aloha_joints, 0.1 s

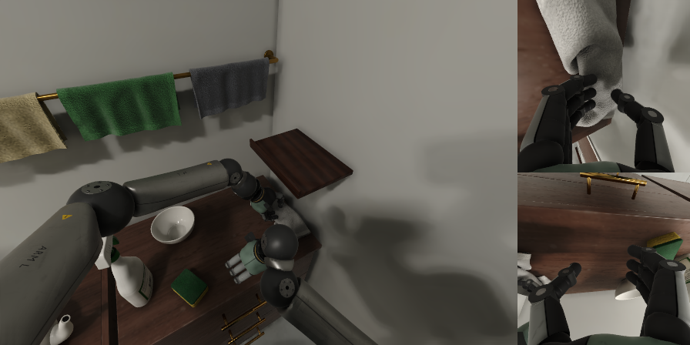R joints 5 9 -46 125 54 -101 -126, 429 -17 89, 30 30 -90, -54 84 10, 69, tips 0 -44 145, 23 43 146, 0 43 146, -23 43 147. L joints 77 5 -100 64 -42 -2 -102, 629 -147 63, 20 -50 -84, 29 -79 54, 22, tips 0 20 145, 23 -19 146, 0 -19 147, -23 -19 147. Torso joints 773. Base. Head -8 42. Camera 138 -12 706, 73 -10 -67, -14 -99 0
[1.343, 0.082, -1.740, 1.121, -0.735, -0.030, -1.783, 0.17, 0.000, 0.020, 0.145, 0.023, -0.019, 0.146, 0.000, -0.019, 0.147, -0.023, -0.019, 0.147, 0.092, 0.162, -0.794, 2.183, 0.948, -1.764, -2.193, 0.55, 0.000, -0.044, 0.145, 0.023, 0.043, 0.146, 0.000, 0.043, 0.146, -0.023, 0.043, 0.147, 0.773, 0.000, 0.000, 0.000, -0.140, 0.732]

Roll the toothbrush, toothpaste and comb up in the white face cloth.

[1.353, 0.035, -1.738, 1.057, -0.747, -0.005, -1.785, 0.18, 0.000, 0.021, 0.145, 0.023, -0.019, 0.146, 0.000, -0.020, 0.146, -0.023, -0.019, 0.146, 0.091, 0.161, -0.793, 2.183, 0.948, -1.764, -2.195, 0.55, 0.000, -0.044, 0.145, 0.023, 0.043, 0.146, 0.000, 0.043, 0.146, -0.023, 0.042, 0.147, 0.773, 0.000, 0.000, 0.000, -0.139, 0.732]
